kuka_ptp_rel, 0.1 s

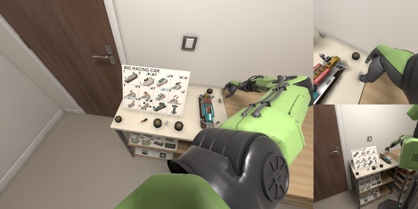R joints -51 83 42 32 126, 255 -765 95, 18 18 -97, 71 -70 1, 29, tips 15 16 124, 15 77 125, 6 44 74, -10 40 66. Torso joints 734. Base. Head -38 52. Camera 109 -47 682, 48 -38 -79, -61 -79 0

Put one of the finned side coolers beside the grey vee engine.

PTP_REL {A1 0.12, A2 -0.11, A3 0.16, A4 -0.23, A5 -0.19}
GRIP(29.8)
SET_torso({t1 -6.2})
